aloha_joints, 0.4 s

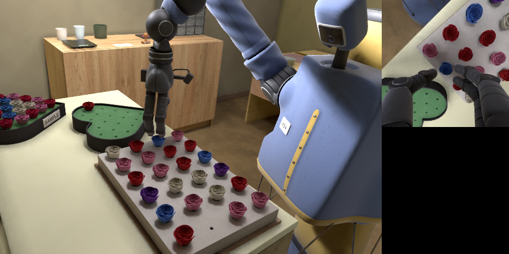R joints 142 22 -113 116 -65 41 117, 598 -9 882, 0 2 -100, 39 92 2, 36, tips 0 -30 176, 15 29 178, -15 29 178. Torso joints 304. Base. Camera 750 730 1256, -28 -85 -44, -96 28 8
[2.475, 0.387, -1.973, 2.032, -1.141, 0.719, 2.042, 0.24, 0.000, -0.030, 0.176, 0.015, 0.029, 0.178, -0.015, 0.029, 0.178, 0.304, 0.000, 0.000, 0.000]

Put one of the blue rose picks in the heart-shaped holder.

[2.450, 0.390, -1.973, 2.048, -1.133, 0.689, 2.057, 0.24, 0.000, -0.030, 0.176, 0.015, 0.028, 0.178, -0.015, 0.028, 0.178, 0.304, 0.000, 0.000, 0.000]
